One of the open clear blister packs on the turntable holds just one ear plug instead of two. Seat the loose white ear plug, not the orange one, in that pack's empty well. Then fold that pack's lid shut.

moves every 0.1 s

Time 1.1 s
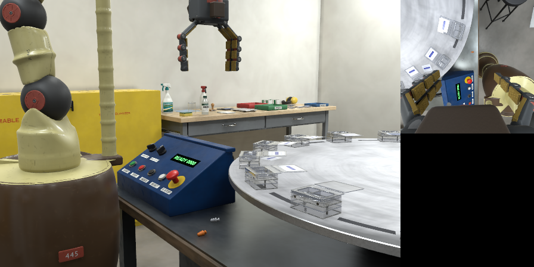C509 R504503508500600500416500445132e401413520

R498498500500500500460
R498506502500497499460
R497518504500493498460
R496531506500488498500
R495541507500485497500
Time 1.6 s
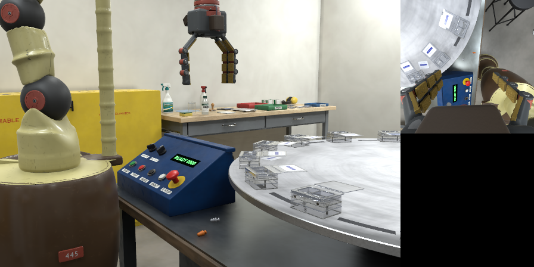C509 R504513510502600500424502435123e401413521

R495546507500484496460
R494546508500483496460
R494545508500483496460
R494546508501483496460
R495547507501483496460
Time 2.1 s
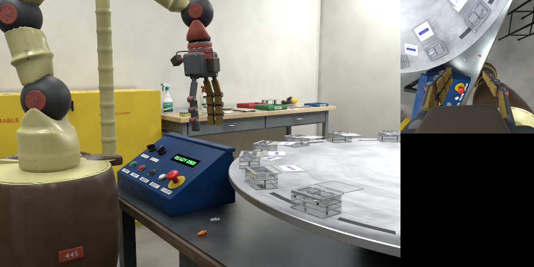C509 R502538514508600502448506415078e405416520

R496548507500482496460
R497550507500483496466
R499550507500484497500
R501550505500486497500
R503550504500487496500
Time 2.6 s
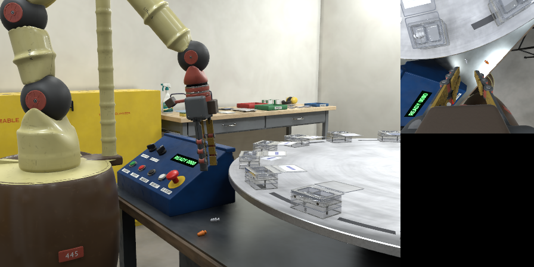C509 R502565517512599505475508404039e418422520

R505550503501488497500
R506549502501489497500
R507543500500491497500
R506532500500494498500
R503518500500497498500
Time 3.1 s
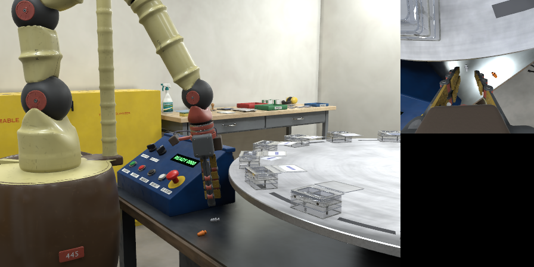C509 R506588518514599507491509401039e436432518

R501506500
hold
hold
R499498500500500500500
hold
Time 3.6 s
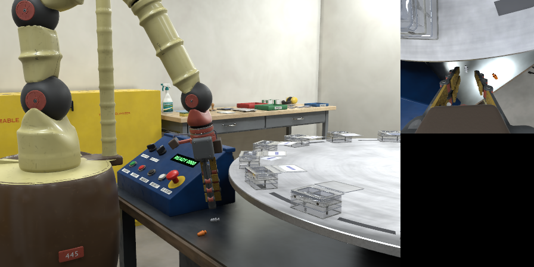C509 R506589517515599507491509401039e437433518

R500501501500499500486
R501511503498497500500
R502520505496495500500
R502523505496495500500
R502520504497497500500
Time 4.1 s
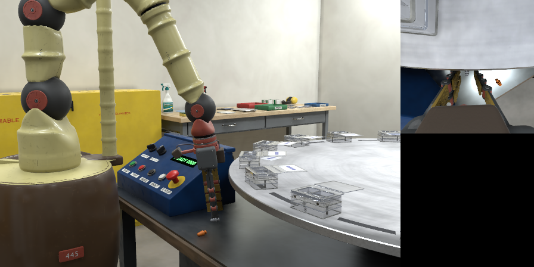C509 R508597519513599504497504400032e444437519

R500516502
R500512501500499499500
R499506500
hold
hold
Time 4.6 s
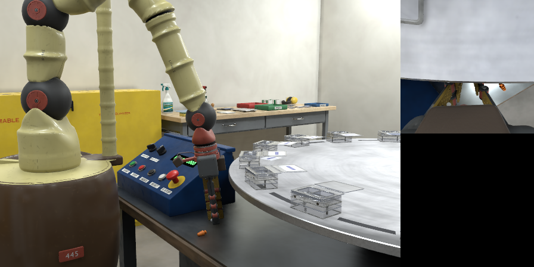C509 R508602520514599504498504400025e448441519

R499501500
R499503500
R499504500
hold
hold
R499502500
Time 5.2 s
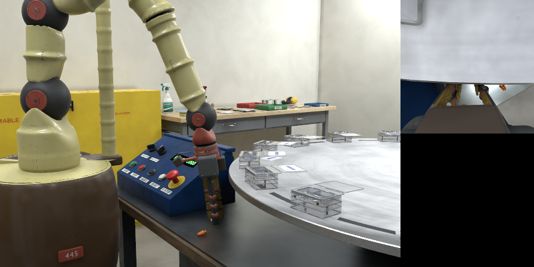C509 R508602520514599504498504400026e449441519

R499500500499500499490
R499500500499500499490
R499500500500500499490
hold
R499500499500500499484
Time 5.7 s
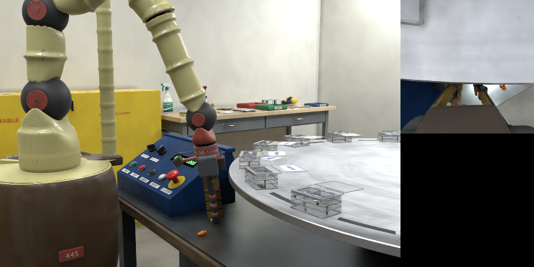C509 R508602520514599504498504400019e448441519

hold
hold
R498499500499500500500
R498497500
R496486500500501500497
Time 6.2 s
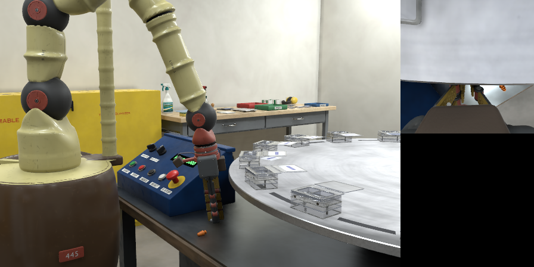C509 R508602520514599503498504400009e448441519

R494472500500503500500
R490458500500507501500
R487451501500511503500
R487447502500513503500
R488447502500514503500
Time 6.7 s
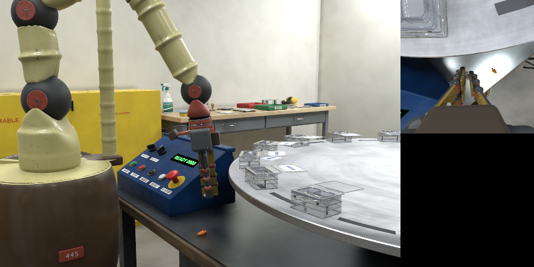C509 R504582520512599502484504401008e432429520

R492446502500515504500
R499446503500515504500
R513450505501516504500
R526455507501517505500
R537462508501517505500
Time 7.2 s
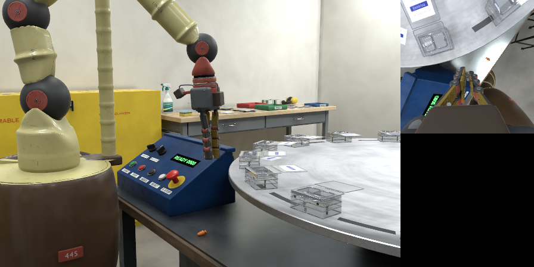C509 R507556522506600500457503410008e421421521

R543469508500516504500
R546482508500514503500
R546494509500513503500
R537505507501509502500
R525510505501506501500
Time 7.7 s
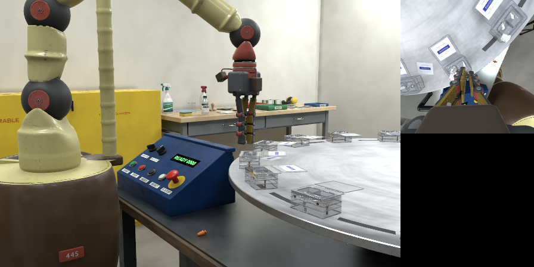C509 R530549525500600500436500423008e439425523

R511507502
hold
R498497501
hold
R499499501500500499500
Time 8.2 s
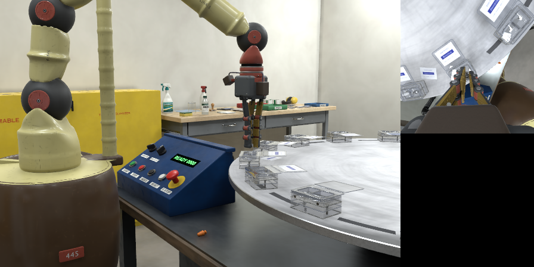C509 R533551526500600500434500424008e443427523

hold
R499502500
R499508501
R499511502
R499510502
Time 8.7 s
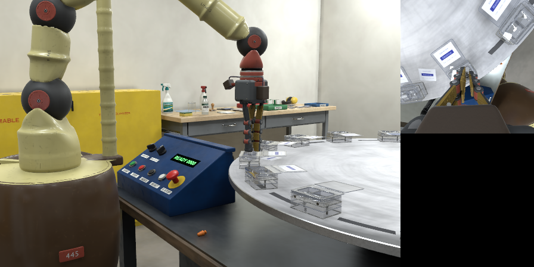C509 R533554526500600500434500425008e444428523

R499505501499500500512
R498501500
hold
hold
hold
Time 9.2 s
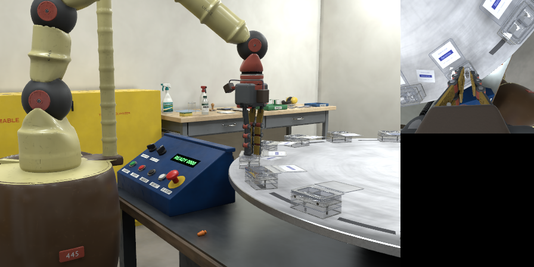C509 R533556526500600500434500425019e445429523

hold
hold
hold
R500490501500505501500
R501482501500511501540
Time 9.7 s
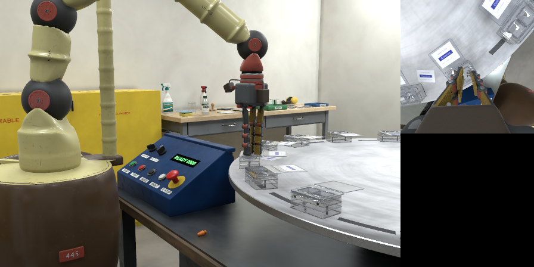C509 R534555526499600500433499426020e445428523

R505483501499516502540
R507492500499518503540
R511498501499518503540
R512500501499518503540
R511500501499519503540
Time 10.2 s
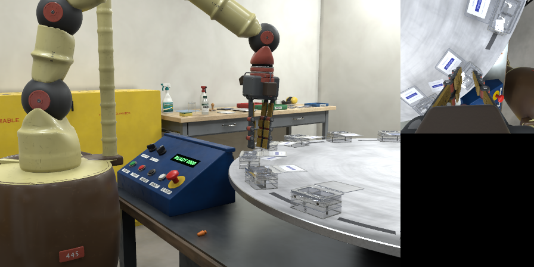C509 R539551527494600499413495451033e450430524

R511499501499519502538
R511499501499518502500
R511499501499518502500
R511500501499518503500
R511500501499518503500
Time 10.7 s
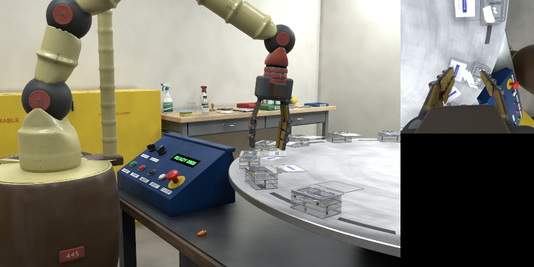C509 R545552527489599500402489483071e458435524

R511500500499518502500
R511500500498518502500
R510499501499518502500
R510499501499517502500
R506499501499510501500
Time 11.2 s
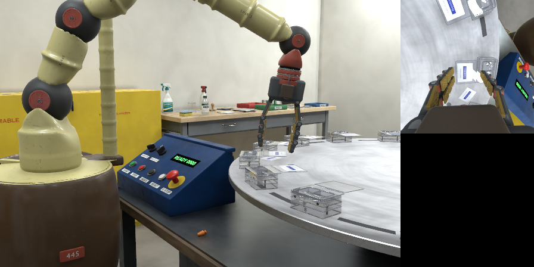C509 R552553527485599503402484516071e465440523

hold
R498498501500500500500
R497497500
hold
hold
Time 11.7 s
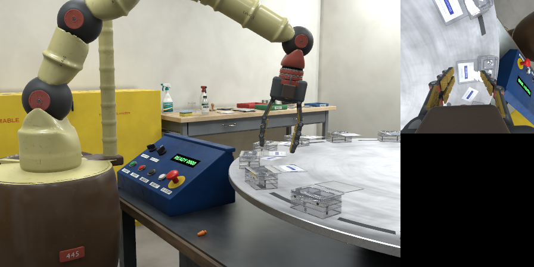C509 R552553527484599503403484519071e466441523

hold
hold
R497497501
hold
R498497500
hold
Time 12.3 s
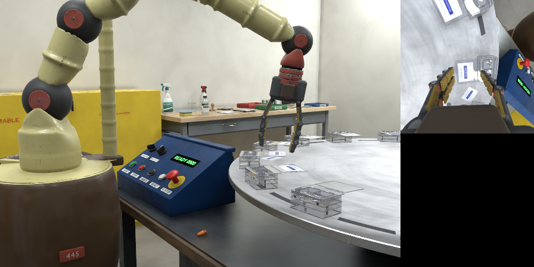C509 R552552527484599503403484518071e466441523

hold
R496506501501500501500
R494513502501500502500
R493512502
R494506501
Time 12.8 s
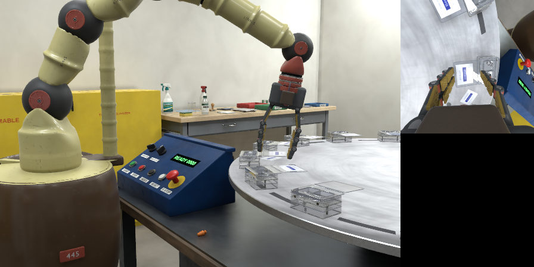C509 R551557528482598504403482518071e468442523

R494501501499500498500
R493499501499500497500
R494495501499500493500
R495495501498500489500
R495493501497500485500
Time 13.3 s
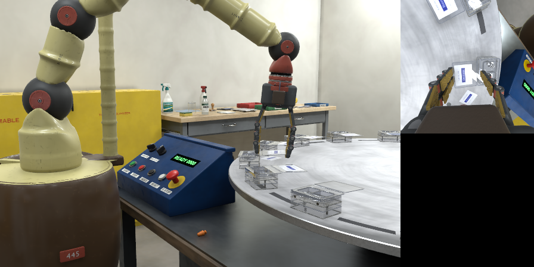C509 R549557528494600501402494519071e461437524

R494492501497500484500
R494490501497500484500
R493490501498500486500
R493488501
R492486501500501500500
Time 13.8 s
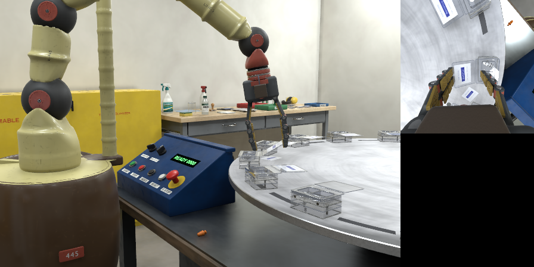C509 R546551528516599497403517518071e445429525

R491484502501501506500
R489482503501500510500
R485481503502499513500
R481481504503500514500
R478484504503500514500
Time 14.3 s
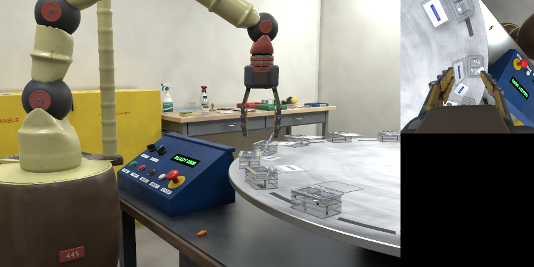C509 R540543530497600501402497519071e446428524

R475488504502500513500
R472496505
R470503506500500502500
R471510505500500498500
R475516504500500497500
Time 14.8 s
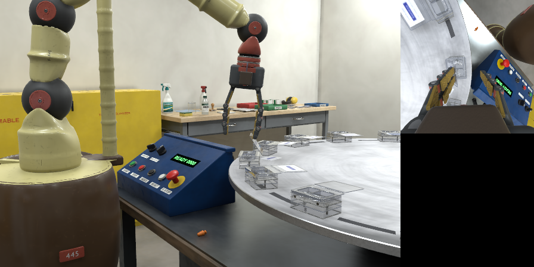C509 R526545532491600502402490519071e441425525

R481522503499500497500
R487524503499500497500
R492520502
R495513500500500498500
R497505500
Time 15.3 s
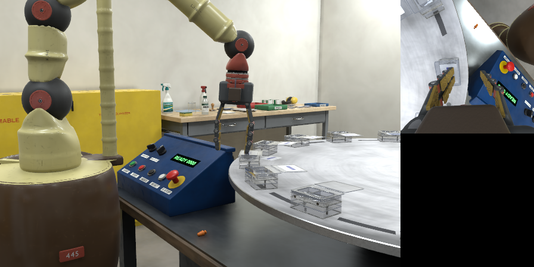C509 R522555533495600501402495519071e438426525

R498501500
hold
hold
R498490500
R496478500500500501540
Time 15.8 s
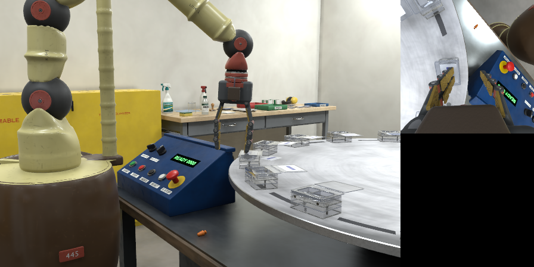C509 R521553533495600501402495519071e438425525

R492465501500500500540
R484459503500500500540
R478457504500500500540
R476460504500500501540
R481469504500500501540
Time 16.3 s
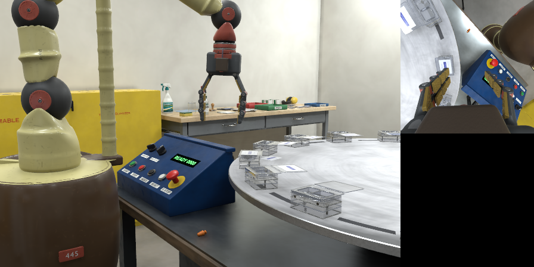C509 R512533535496600501402496519098e423418524

R486478503500500501538
R493488502
hold
hold
hold
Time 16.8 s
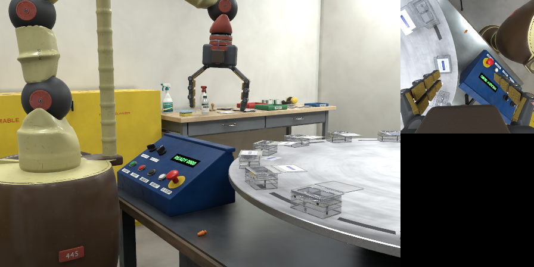C509 R511529536495600501402495519131e418417524

R497498500
hold
hold
hold
hold
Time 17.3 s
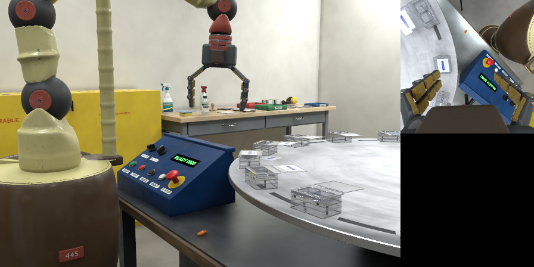C509 R510529535495600501402495519131e418417524

hold
hold
hold
hold
hold
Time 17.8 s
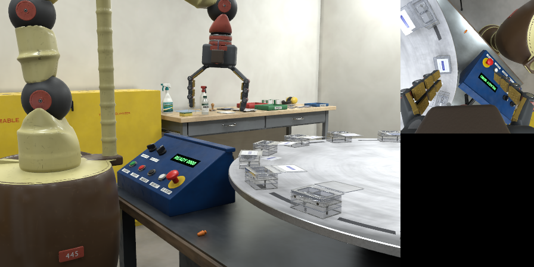C509 R510529535495600501402495519131e418417524

done
